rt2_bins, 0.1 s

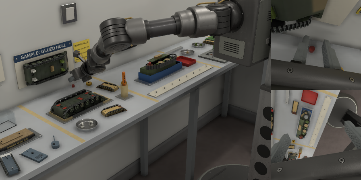R 457 -77 507, 0 0 -100, -79 -61 0, 110. L 646 548 44, 81 10 -57, 12 -99 -1, 28. Base. Camera -720 1329 694, 69 -59 -42, -65 -76 -2

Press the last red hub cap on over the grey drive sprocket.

0 128 128 128 128 128 128 0 128 129 124 127 128 128 191 128 128 128
